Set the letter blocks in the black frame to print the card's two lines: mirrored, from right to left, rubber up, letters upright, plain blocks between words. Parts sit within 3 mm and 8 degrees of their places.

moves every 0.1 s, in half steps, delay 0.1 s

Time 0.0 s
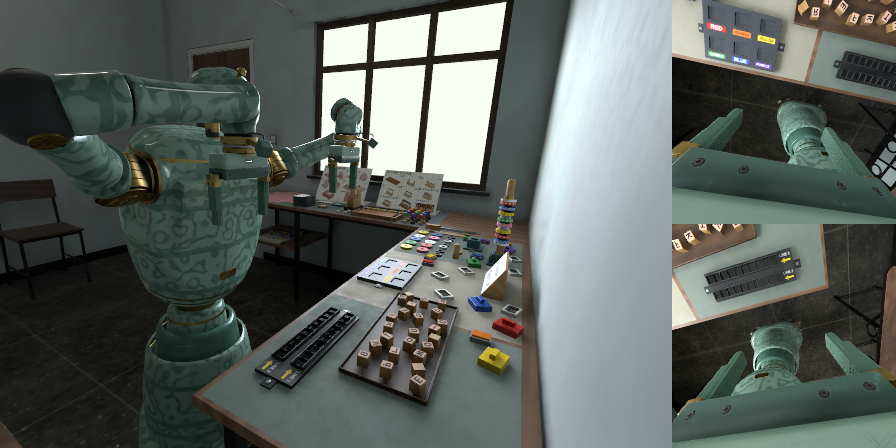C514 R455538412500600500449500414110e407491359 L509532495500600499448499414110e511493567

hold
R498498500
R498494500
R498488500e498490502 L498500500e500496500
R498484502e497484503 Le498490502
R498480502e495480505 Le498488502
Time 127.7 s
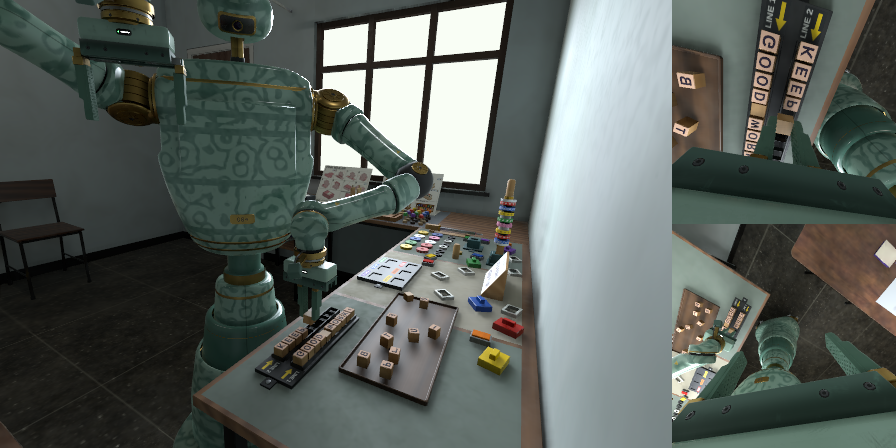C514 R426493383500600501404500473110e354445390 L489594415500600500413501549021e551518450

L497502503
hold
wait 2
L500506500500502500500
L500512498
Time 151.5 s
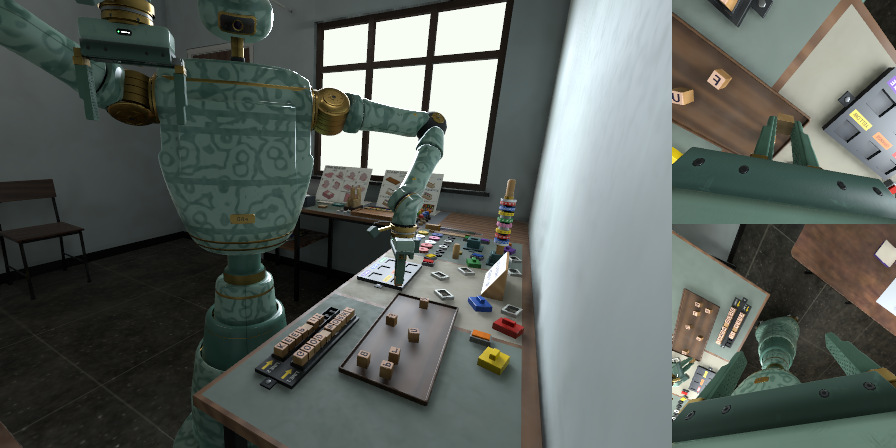C514 R426493383500600501404500473110e354445390 L548589458501600500513500599021e573483505

L432496461500578502500e504534450
L432496461500576500500e500538445
L432494461500576500500e498538443
L431498464500576502500
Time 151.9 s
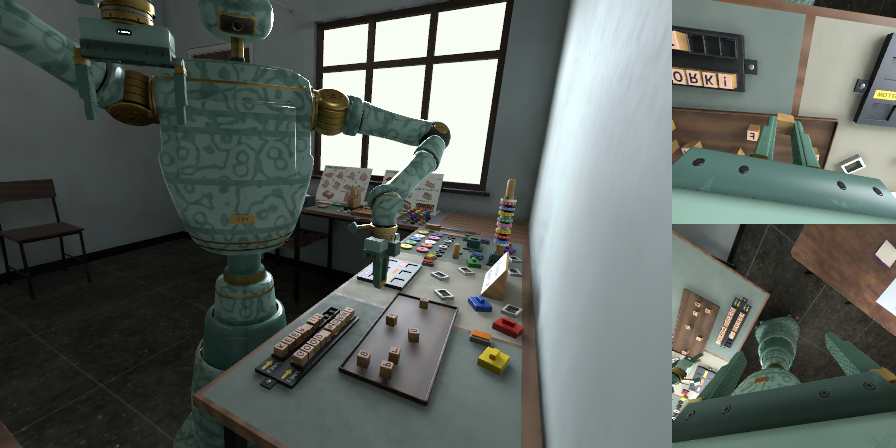C514 R426493383500600501404500473110e354445390 L533588450501600500565499576021e574491495

L432500461500576502500
L432504461500576502500
L433504463500574502500
L431506464498576500500
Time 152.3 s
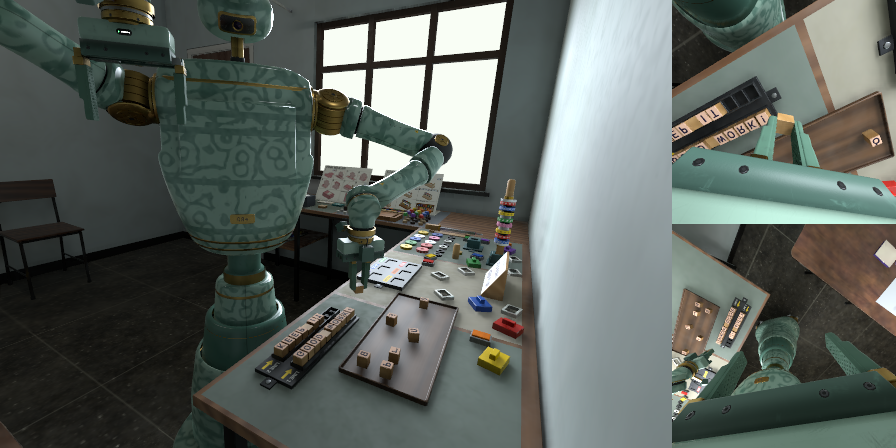C514 R426493383500600500404500473110e354445390 L518588441500600500596500528021e571500481

L432508461498576500500
L435512463500574500500
L444518469502568500500
L456522477500556502500
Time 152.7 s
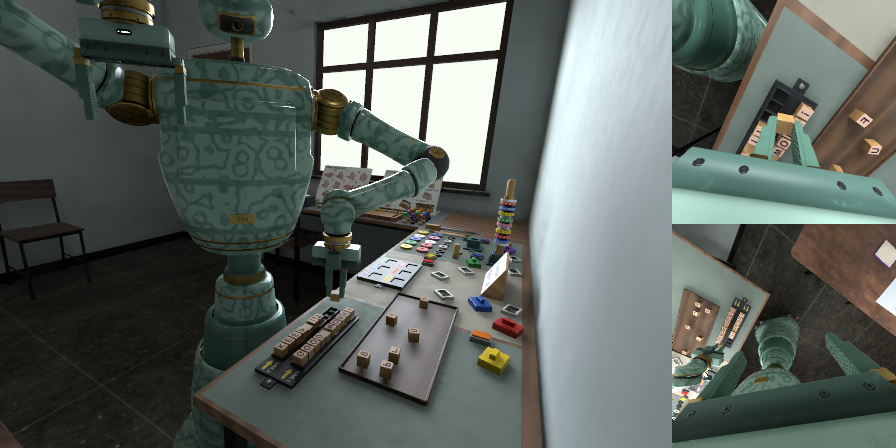C514 R426493383500600500404500473110e354445390 L503591434501600500596500472021e565508466

L472520485500536502500
L484514493500518500500
L493506495498506500500
hold
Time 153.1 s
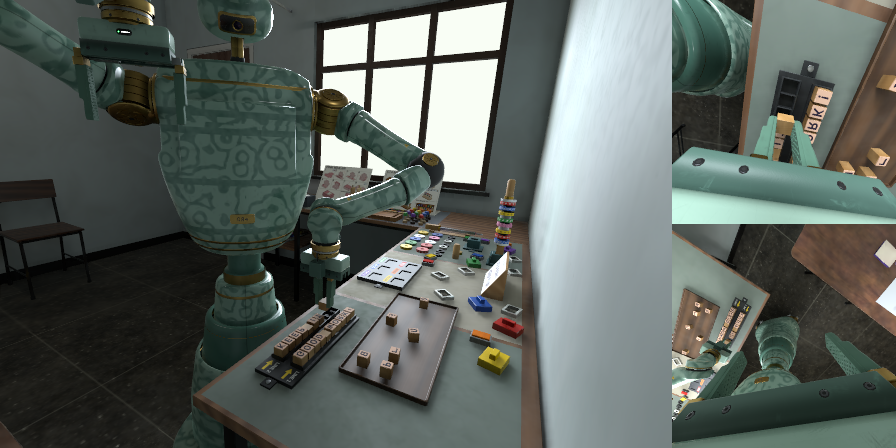C514 R426493383500600500404500473110e354445390 L498595431500600500587500450021e560512458

hold
L498500502
hold
hold
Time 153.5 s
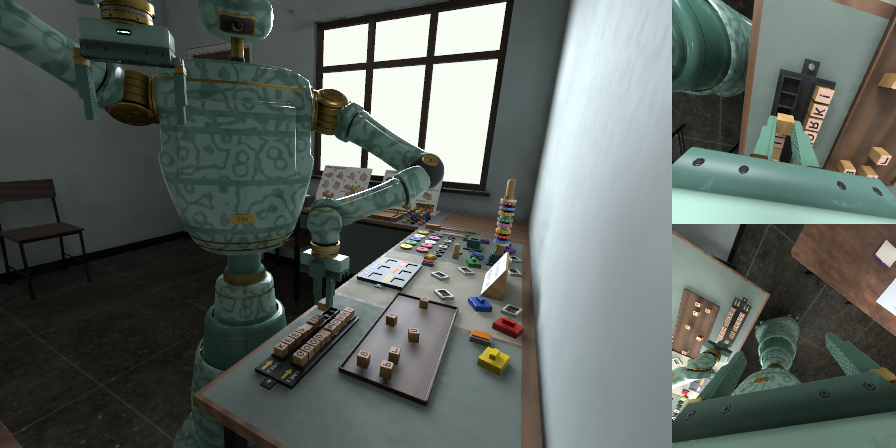C514 R426493383500600501404500473110e354445390 L497595431500600500587500450021e560512458

hold
L500504500
L500512498
L500522498
L500528500
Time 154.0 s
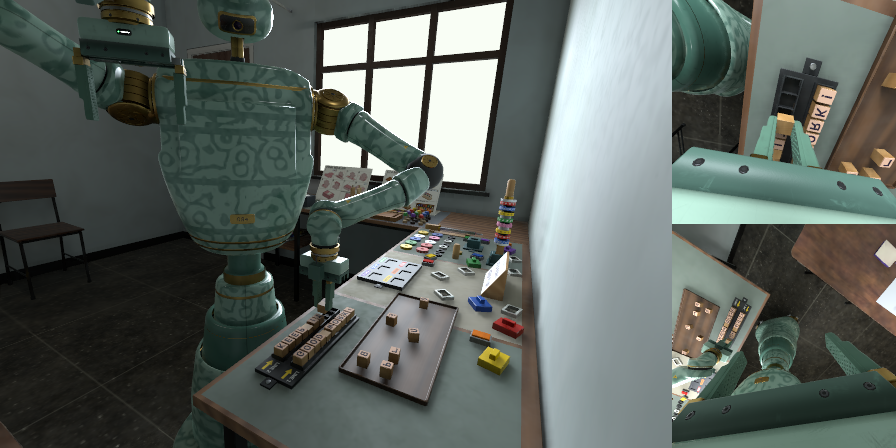C514 R426493383500600501404500473110e354445390 L497597430500600500587500450021e559513458

L500524500500502500500
L498516500
L500512500
L500512500
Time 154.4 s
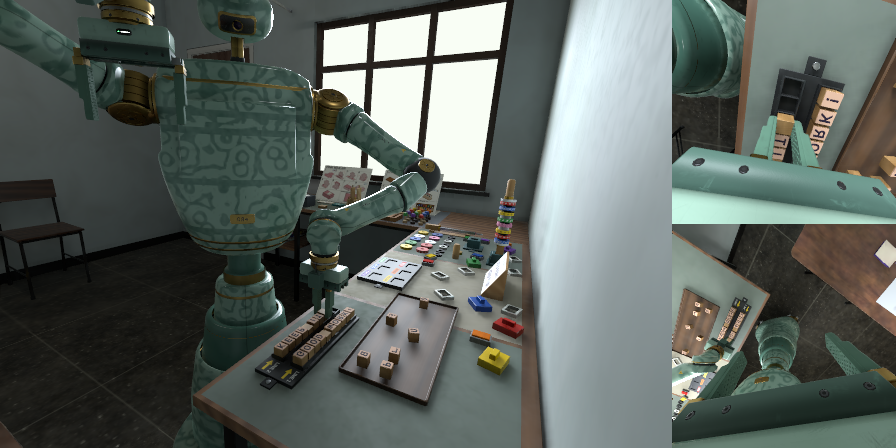C514 R426493383500600501404500473110e354445390 L497601430500600500586500450021e558516458

L500508500
hold
hold
L500502500500500500510
hold
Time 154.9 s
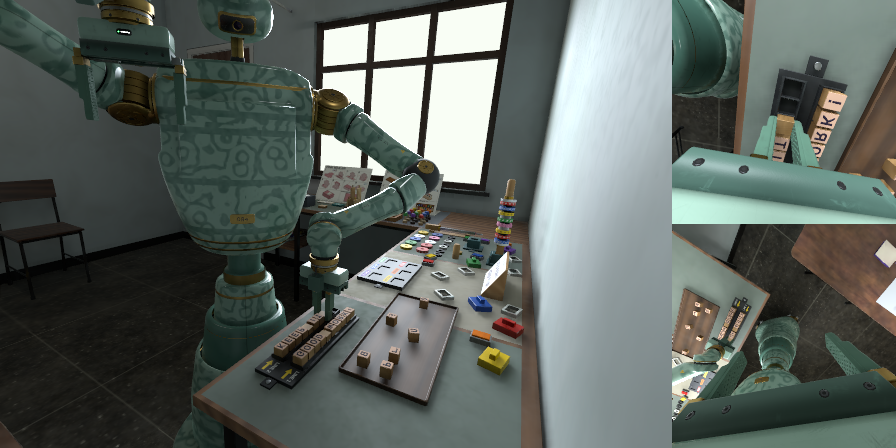C514 R426493383500600501404500473110e354445390 L497603430500600500586500450021e557516458

hold
hold
L498484500
L498460500
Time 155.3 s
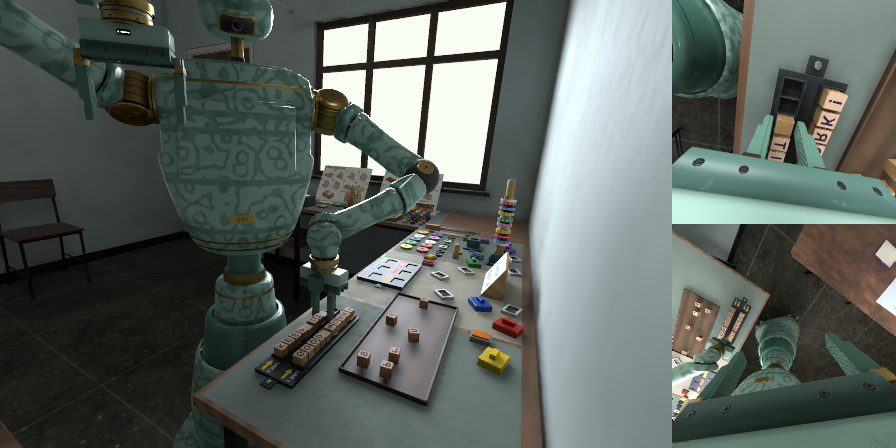C514 R426493383500600501404500473110e354445390 L497603430500600500586500450031e557516458

L516448497500496500500
L545450488500492500500
L572458481500486500500
L591466474500478500500
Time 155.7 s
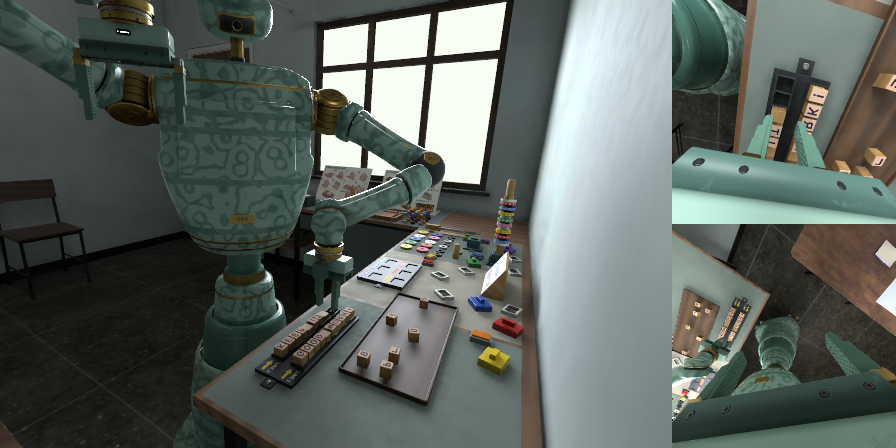C514 R426493383500600501404500473110e354445390 L502594429500600500588500452031e562510460

L602474472502474500500
L608480471502472500500
L608490471500472500500
L608500471500472500500
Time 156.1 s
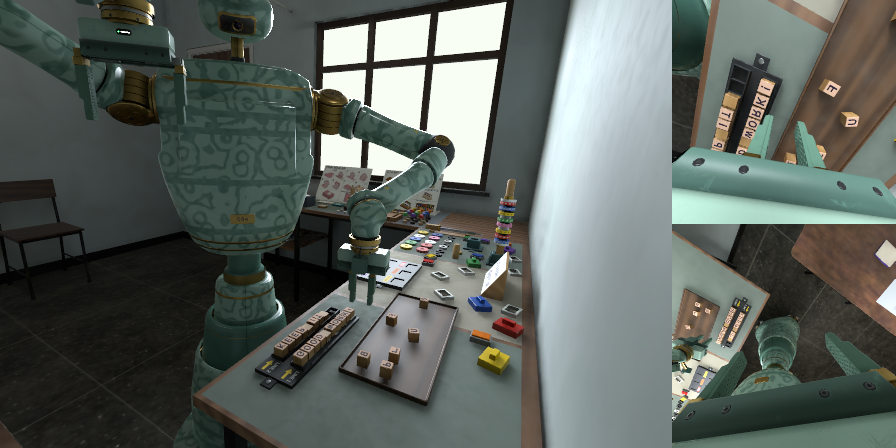C514 R426493383500600501404500473110e354445390 L523588423500600501595500469031e569500469

L601508474500474500500
L585514476500478498500
L564516482500484498500
L541514489500490498500e499498494
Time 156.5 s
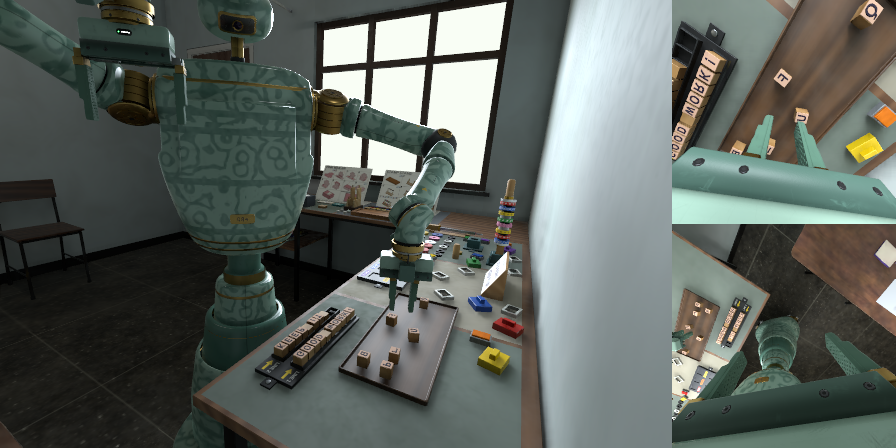C514 R426493383500600501404500473110e354445390 L545589416500600501599500488031e571497473

L523508495
L510502498
hold
hold
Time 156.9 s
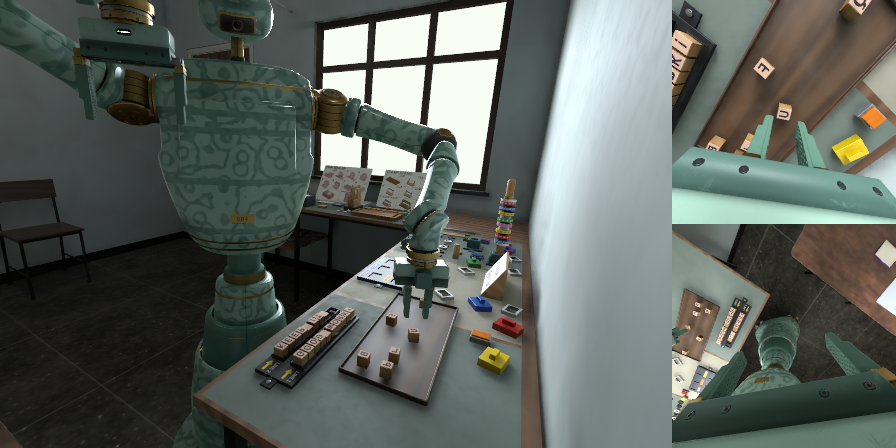C514 R426493383500600501404500473110e354445390 L551591414500600500600500492031e571497473

L498500500
hold
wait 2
L500514500498496502500
L500530498498492502500
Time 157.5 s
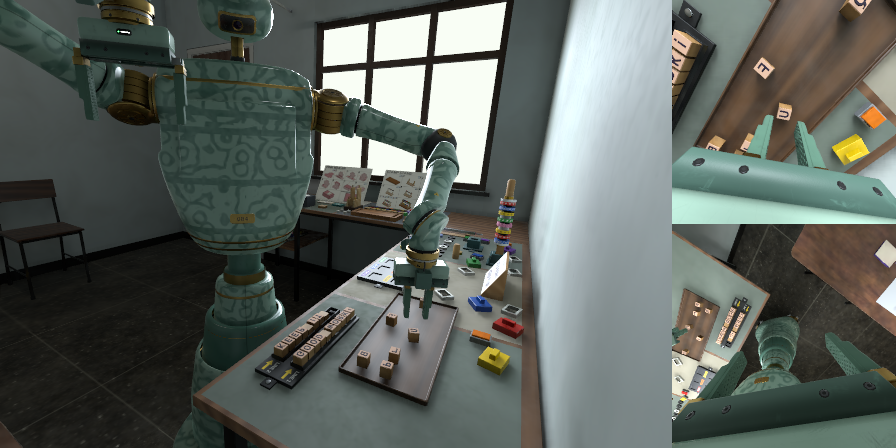C514 R426493383500600501404500473110e354445390 L550592414500600500600500492031e571497473

L500542500500494500500
L500546500
L500538500
L500526500
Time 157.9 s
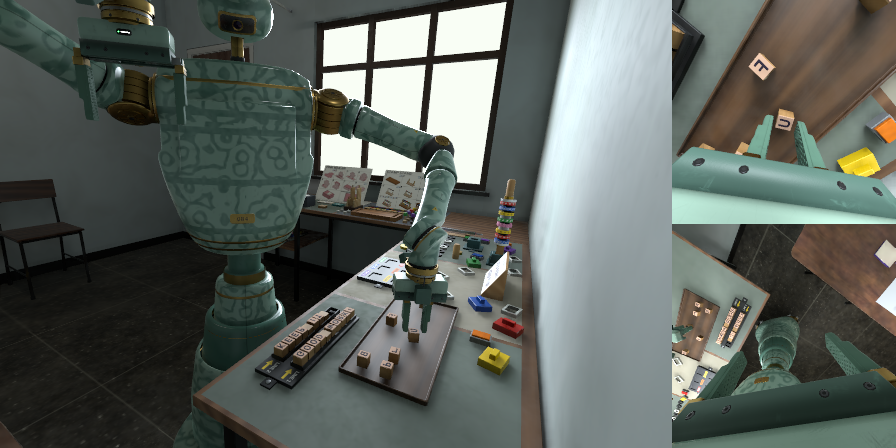C514 R426493383500600501404500473110e354445390 L550601414500600500600500496031e569501470

L498514502
hold
hold
L500498500500498500482
hold
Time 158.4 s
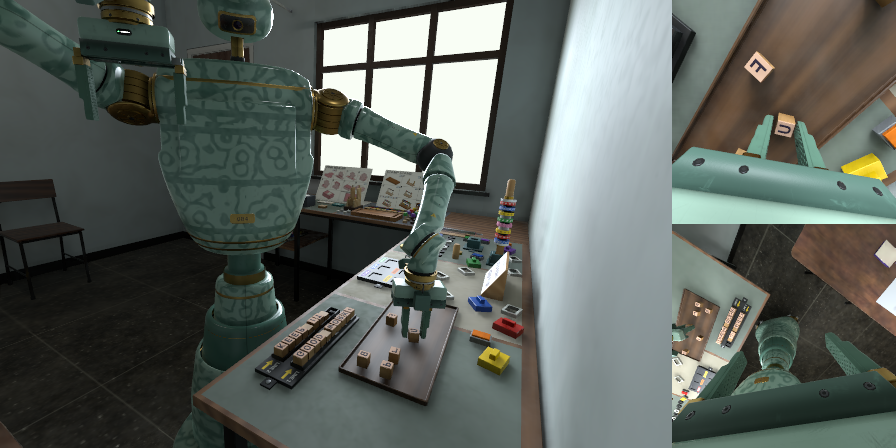C514 R426493383500600501404500473110e354445390 L550604414500600500600500496031e568504469

hold
hold
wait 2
L500468500
L498438500
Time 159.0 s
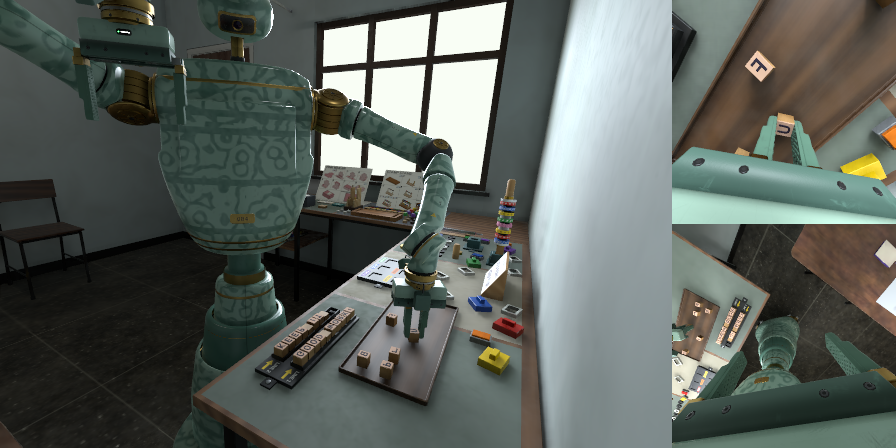C514 R426493383500600501404500473110e354445390 L550603414500600500600500496021e568503469

L489442504500486500500
L478460511500470500500
L466472515500450500500
L457476517500434500500
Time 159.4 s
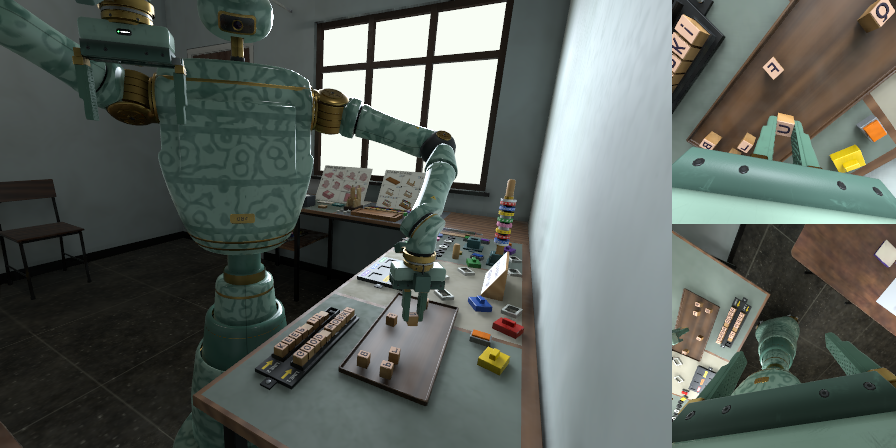C514 R426493383500600501404500473110e354445390 L548592415500600500600500507021e571498473

L451484521502426500500
L449492521502422500500
L449496521500422498500e498502492
L449496521500424498500
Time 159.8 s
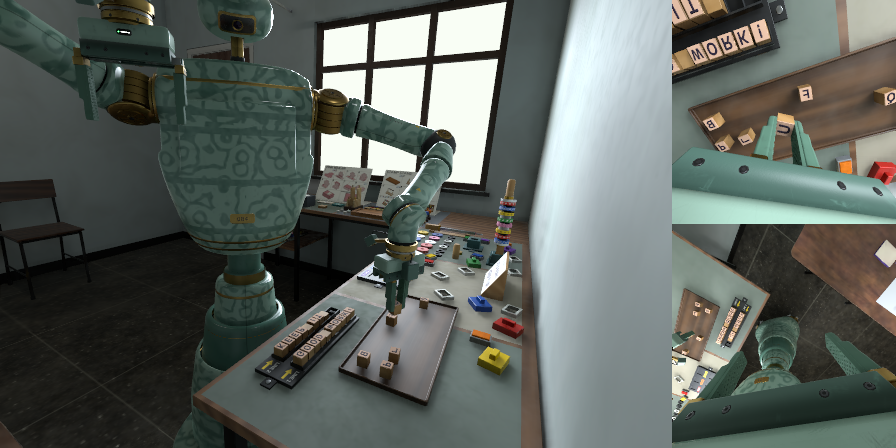C514 R426493383500600501404500473110e354445390 L538589419500600500582500557021e571498474

L449496521500424500500
L447500522500424500500
L447500522500424500500
L449500521500424500500
